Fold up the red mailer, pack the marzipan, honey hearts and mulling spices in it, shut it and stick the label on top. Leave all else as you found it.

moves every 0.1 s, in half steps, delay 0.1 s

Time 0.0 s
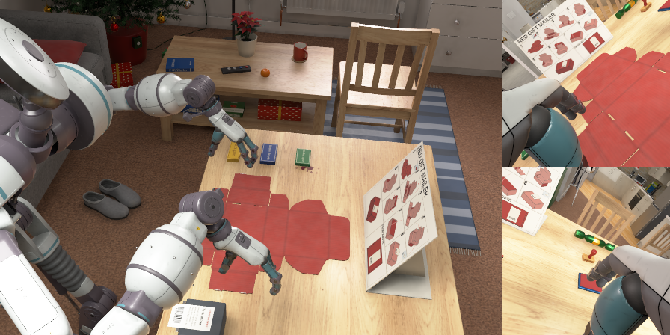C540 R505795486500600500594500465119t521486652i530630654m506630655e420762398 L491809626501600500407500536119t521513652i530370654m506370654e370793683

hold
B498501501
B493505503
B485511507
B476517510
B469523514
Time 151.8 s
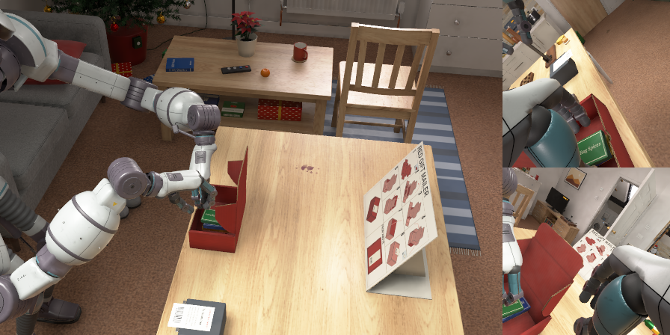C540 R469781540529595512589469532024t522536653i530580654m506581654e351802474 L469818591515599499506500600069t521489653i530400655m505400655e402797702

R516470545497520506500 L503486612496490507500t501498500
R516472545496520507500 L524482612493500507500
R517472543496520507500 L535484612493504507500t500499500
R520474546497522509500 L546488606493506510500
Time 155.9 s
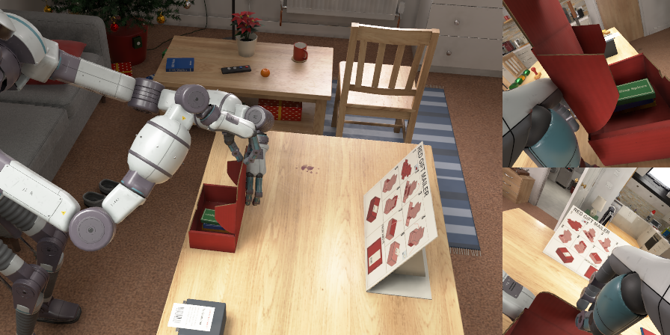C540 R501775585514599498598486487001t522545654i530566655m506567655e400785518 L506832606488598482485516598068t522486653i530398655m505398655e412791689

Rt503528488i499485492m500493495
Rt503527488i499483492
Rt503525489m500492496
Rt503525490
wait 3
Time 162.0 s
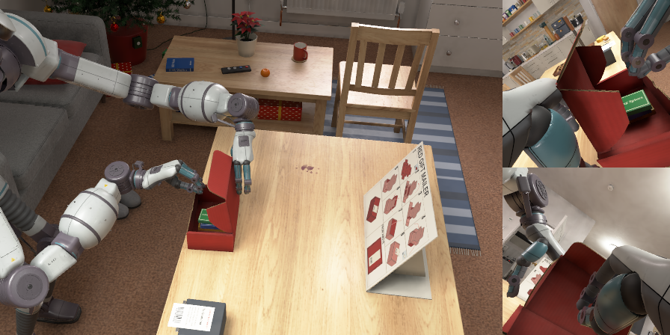C540 R464813590583555488554416492000t521551653i530565654m506565654e349823498 L499821607501598480488520597068t522486653i530399655m505398655e405795700

hold
R491458497502494515500e515482487 L503486500499494504500
R484416496504490531500e537464477 L506472500497486509500
R490394496504488539500e563452482 L501468501496478513500
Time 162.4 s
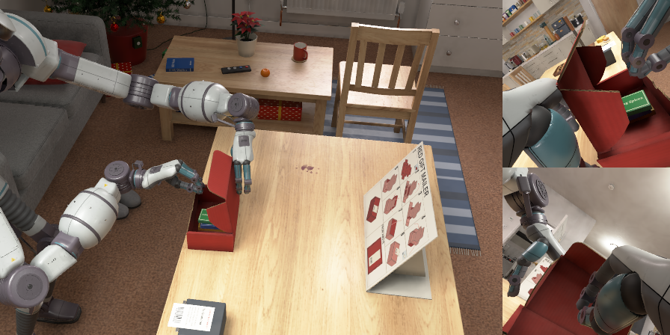C540 R464811590581557489557418492000t521551653i530566654m506565654e350822497 L499820607500598479487520597068t522486653i530398655m505398655e406794700

R503412497504492542500e575454501 L492482500495474517500
R520420496504496542500e586452517 L487490502494474519500
R528424496503500544500e592448528 L489486500495474517500
R531430496503500544500e593446535 L489490500495472517500
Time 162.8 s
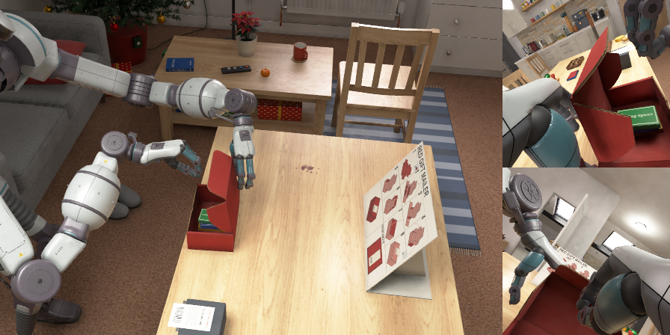C540 R463793590563577495577437494000t521551653i530566654m506565654e364812496 L498815607494597476469521593068t522486653i530398655m505398655e404794703

R537432493503500544500e591444540 L489488500495472517500
R562446492503500541500e588440543 L487486502495472517500
R592462492503500538500e584438548 L489486500495474517500
R616482490503500535500e577440549 L491494495
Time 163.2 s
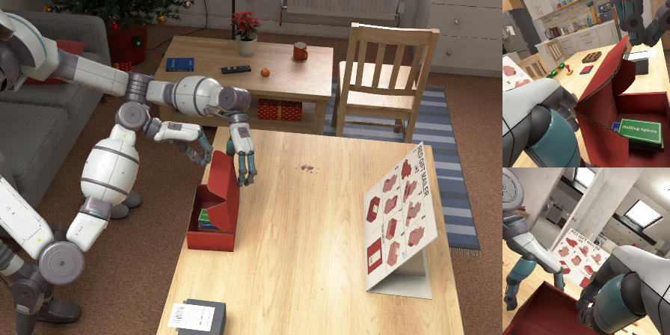C540 R470780588538592497592462493000t521551653i530566654m506565654e382801504 L496812607487595471449519584068t522486653i530398655m505398655e401796706

R616492490503500532500e567442546 L498498487499494504500
R578510493504500520500 L498498482
R527526498 L496500480
R493538499 L495500482
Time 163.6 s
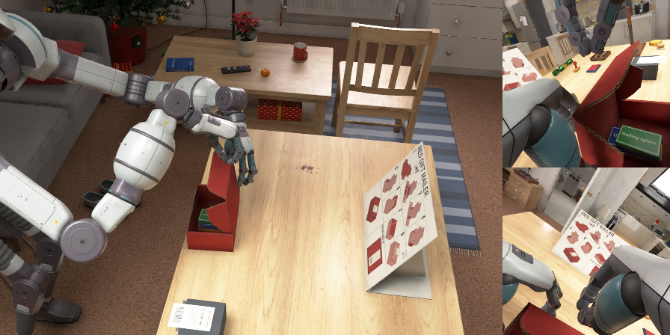C540 R490778587516599498598484493000t521551653i530566654m506565654e395790512 L494811605485594468442518580068t522486653i530398655m505398655e401796706

R487534499 L495498482
R494526500
L501502496
hold
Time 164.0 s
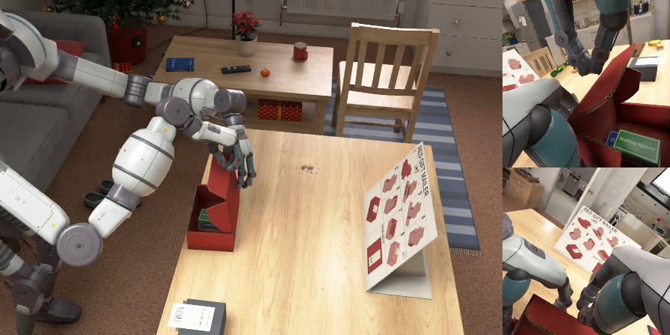C540 R489785587517599499598483493000t521551653i530566654m506565654e392794512 L493811601485594468443518580068t521486653i530398655m505398655e401797705

hold
hold
hold
hold
